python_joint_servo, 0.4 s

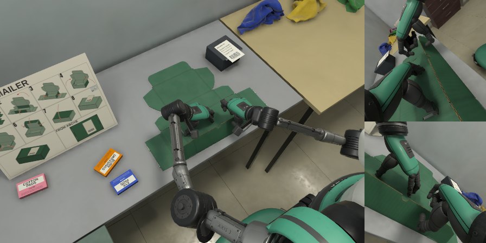R joints 30 17 -47 105 -6 -76 50, 523 -26 847, 20 1 -98, 98 0 20, 28, tips 18 17 106, 16 78 108, 6 44 74, -10 40 66, -21 39 60. L joints 57 23 -50 60 85 -72 -71, 562 81 814, 3 -4 -100, -1 100 -4, 96, tips 16 14 123, 21 -106 124, 5 -104 125, -13 -107 122, -28 -104 102. Torso joints 268. Base. Camera 124 456 1777, 44 -29 -85, -52 -85 2
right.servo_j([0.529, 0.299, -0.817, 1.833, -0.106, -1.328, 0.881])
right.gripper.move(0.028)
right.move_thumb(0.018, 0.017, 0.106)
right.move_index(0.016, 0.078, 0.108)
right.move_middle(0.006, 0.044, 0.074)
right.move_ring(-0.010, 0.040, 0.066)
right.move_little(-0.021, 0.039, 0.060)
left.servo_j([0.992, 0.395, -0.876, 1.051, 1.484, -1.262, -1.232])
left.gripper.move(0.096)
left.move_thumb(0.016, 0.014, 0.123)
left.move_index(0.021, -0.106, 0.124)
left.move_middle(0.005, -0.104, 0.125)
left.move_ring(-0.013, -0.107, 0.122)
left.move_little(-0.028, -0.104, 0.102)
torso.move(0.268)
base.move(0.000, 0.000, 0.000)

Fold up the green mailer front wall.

right.servo_j([0.533, 0.451, -0.723, 1.984, 0.135, -1.300, 0.696])
right.gripper.move(0.029)
right.move_thumb(0.017, 0.017, 0.106)
right.move_ring(-0.010, 0.040, 0.065)
right.move_little(-0.021, 0.039, 0.059)
left.servo_j([0.988, 0.372, -0.891, 0.989, 1.476, -1.262, -1.267])
left.gripper.move(0.087)
left.move_thumb(0.015, -0.007, 0.128)
left.move_middle(0.007, -0.088, 0.128)
torso.move(0.267)
